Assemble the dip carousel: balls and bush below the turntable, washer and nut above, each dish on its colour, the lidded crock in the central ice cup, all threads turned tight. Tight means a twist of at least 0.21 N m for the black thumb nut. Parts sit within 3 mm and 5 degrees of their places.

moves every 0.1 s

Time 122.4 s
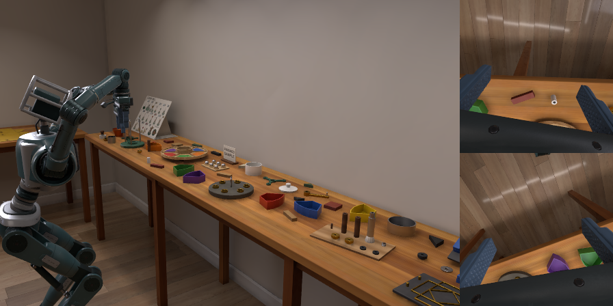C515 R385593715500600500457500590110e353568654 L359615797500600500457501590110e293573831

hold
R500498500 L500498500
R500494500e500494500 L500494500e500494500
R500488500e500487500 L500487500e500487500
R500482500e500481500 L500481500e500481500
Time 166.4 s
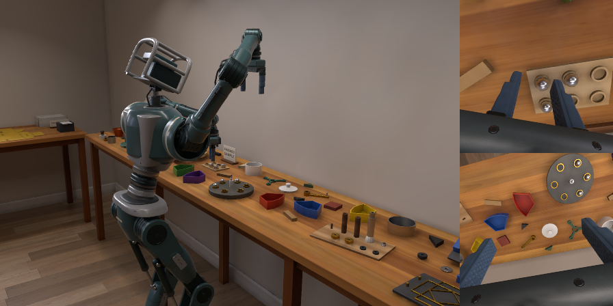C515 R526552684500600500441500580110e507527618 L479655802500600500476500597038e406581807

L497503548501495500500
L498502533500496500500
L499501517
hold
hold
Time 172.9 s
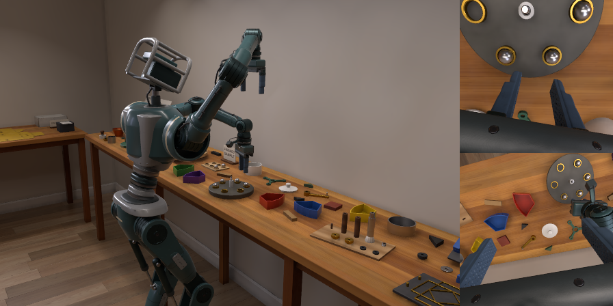C515 R526552684500600500441500580110e507527618 L519649733500600500458500591038e461579775

L482505564500483500500
L482506564500483501500e466499537
L482506564500483501500e466498532
L482505564500483500500
L482505564500483500500
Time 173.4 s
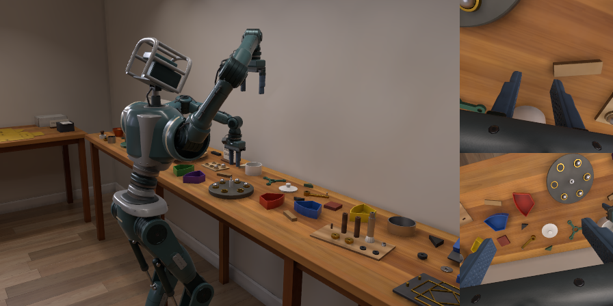C515 R526552684500600500441500580110e507527618 L508652767500600499432501573038e442579794

L482506564500483501500
L482506564501483501500e469503518
L483505563501484500500e474502514
L484505561500484500500e477502511
L485505557500485500500
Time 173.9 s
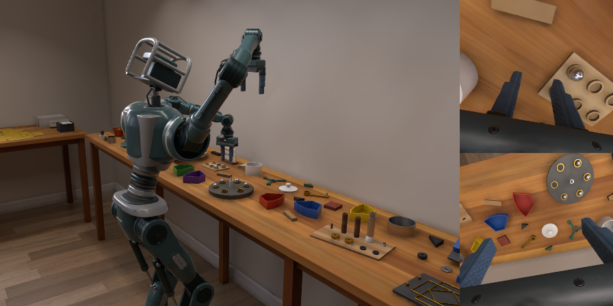C515 R526552684500600500441500580110e507527618 L498655800500600499413500549038e426581803

L488503545501488500500
L491503531501492500500
L495502516500496500500
hold
L500500500
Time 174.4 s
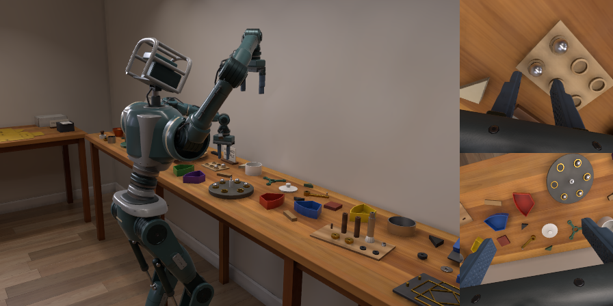C515 R526552684500600500441500580110e507527618 L494656812500600499408500540038e422583804

hold
L501501500
L501510499501500500500
L500519499
L499523500
L499521500
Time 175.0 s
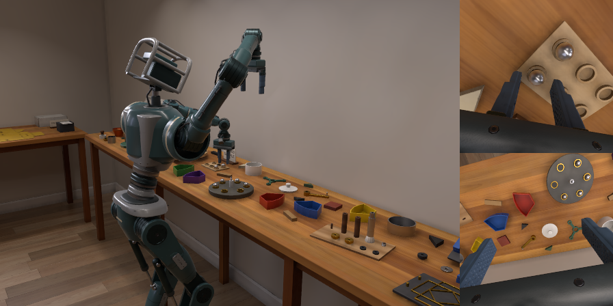C515 R526552684500600500441500580110e507527618 L494664812500600500408500540038e423586804

L500514500
hold
hold
L500499500500500500462
hold
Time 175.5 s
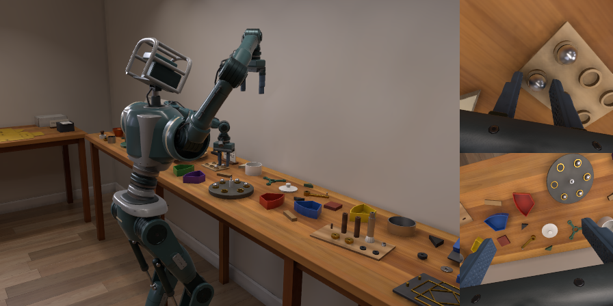C515 R526552684500600500441500580110e507527618 L494666812500600500408500540031e423588804

hold
hold
hold
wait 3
L500486500
L500472497e495485501
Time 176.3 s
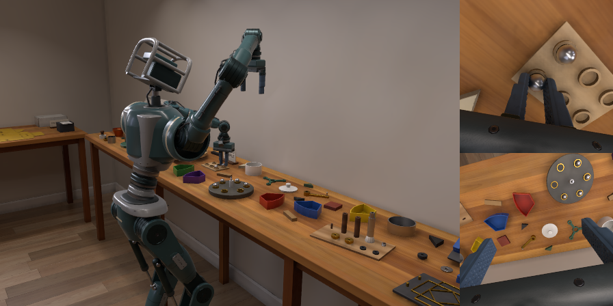C515 R526552684500600500441500580110e507527618 L494664812500600500408500540020e423587804

L500462485e496477500
L500463470
L500474452
L501488438500500500500
L501496431
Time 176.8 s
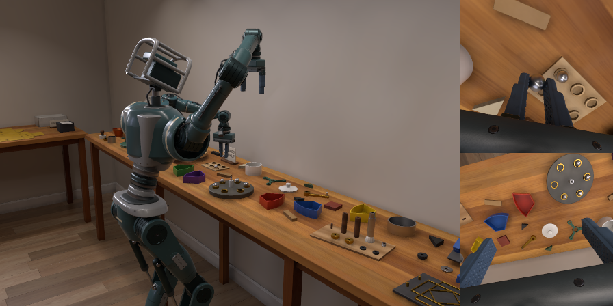C515 R526552684500600500441500580110e507527618 L495650796500600500408500540020e422578804

L501496429e520490490
L501496429e525489487
L500497430e530491483
L500497430
L500497430
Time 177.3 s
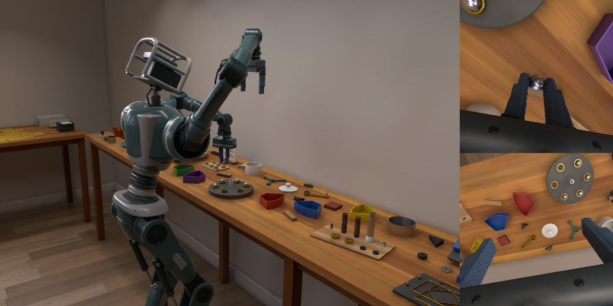C515 R526552684500600500441500580110e507527618 L496648755500600501408499540020e437574796

L501496431
L501497431e538493465
L501497430500500499500
L501497431
L501502434
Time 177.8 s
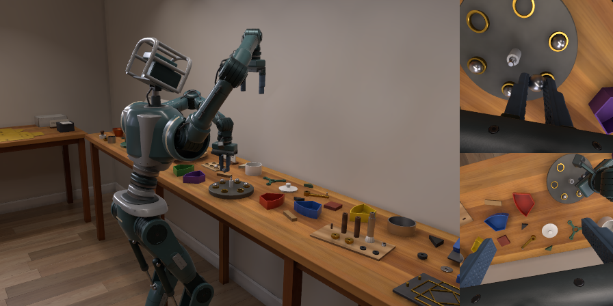C515 R526552684500600500441500580110e507527618 L498646721500600501408500540020e457571777

L500508441
L500516459
L500521478
L500515493
hold
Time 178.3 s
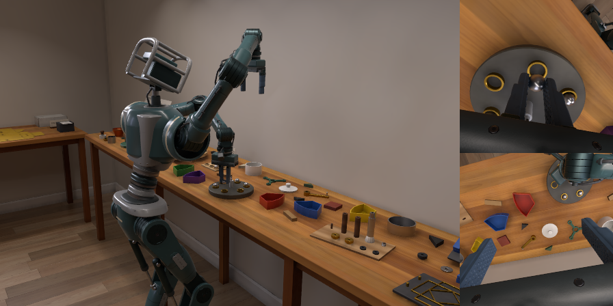C515 R526552684500600500441500580110e507527618 L498653699500600501408500540020e467576763

L501500501
hold
L500502500
L499510501e501502499
L499517502499500500500e501506500
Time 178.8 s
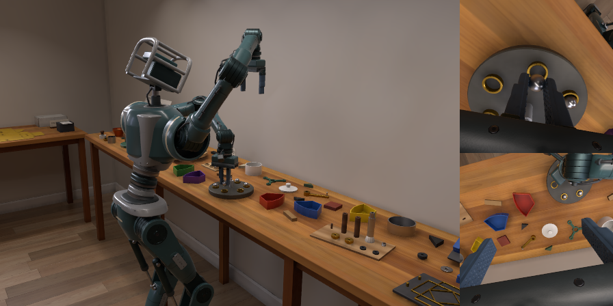C515 R526552684500600500441500580110e507527618 L498655699500600501408500540020e467576763

L499520502
L500518501
L500510500
L500503500500500500514
hold
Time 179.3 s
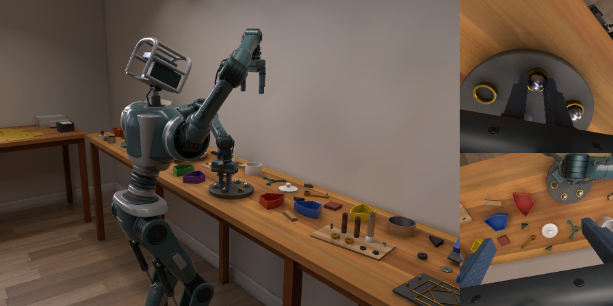C515 R526552684500600500441500580110e507527618 L498662699500600500408500540025e468580763

hold
hold
hold
hold
L500486500500500500504
L500471503
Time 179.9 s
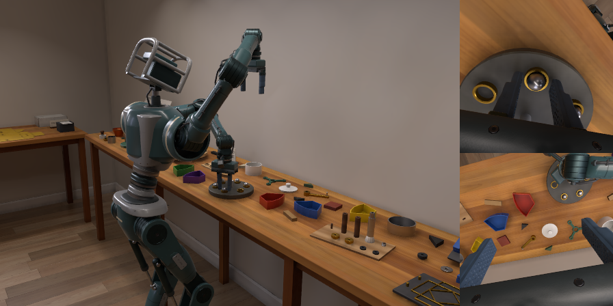C515 R526552684500600500441500580110e507527618 L498660700500600500408500540038e467579764

L498464517
L496467534
L495481553e472486540
L494497566
L493506571
